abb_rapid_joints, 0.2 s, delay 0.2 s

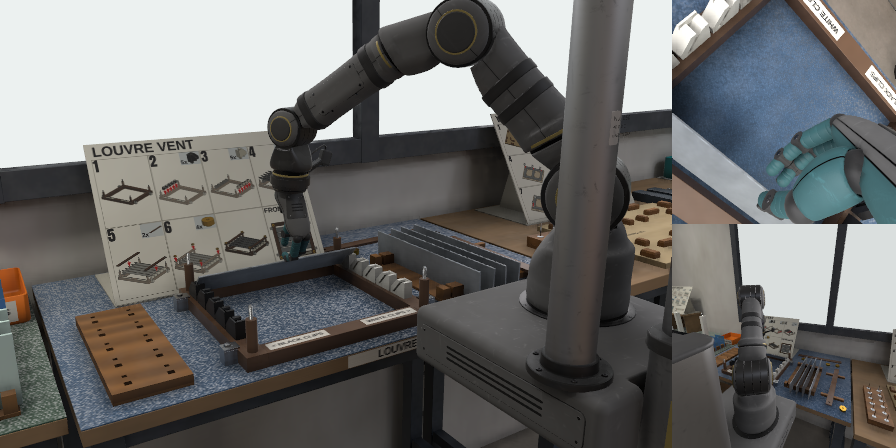R joints -34 32 -4 91 3 53 -146, 482 231 95, 65 -1 -76, -76 10 -65, 13, tips 12 27 105, 20 52 105, 6 52 106. Torso joints 522. Base. Camera -467 687 421, 83 -49 -26, -51 -86 -1
MoveAbsJ [-34.3,32.2,-3.7,90.6,3.4,52.6,-146.2], vmax, fine, tool0;
g_MoveTo 12.8;
Set_thumb [12.2,26.6,104.8];
Set_index [19.7,51.8,105.0];
Set_middle [5.7,52.1,105.6];
Set_torso [522.5];
Set_base [0.0,0.0,0.0];

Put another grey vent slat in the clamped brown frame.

MoveAbsJ [-25.1,24.8,-7.9,96.2,19.4,59.8,-140.4], vmax, fine, tool0;
g_MoveTo 12.6;
Set_thumb [12.2,26.7,104.8];
Set_index [19.6,51.9,105.0];
Set_base [0.0,-0.1,0.0];
